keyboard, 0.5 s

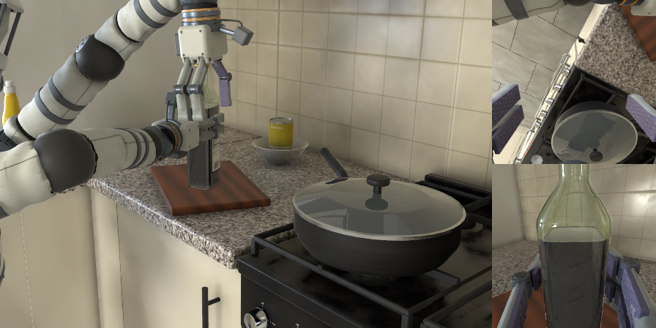R -90 272 1235, 41 0 91, 91 0 -41, 61. L -59 196 967, 8 100 -3, 38 -1 93, 120. Camera 449, 0 28 96, 100 -1 0

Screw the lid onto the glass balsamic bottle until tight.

R> f10 w2 x10
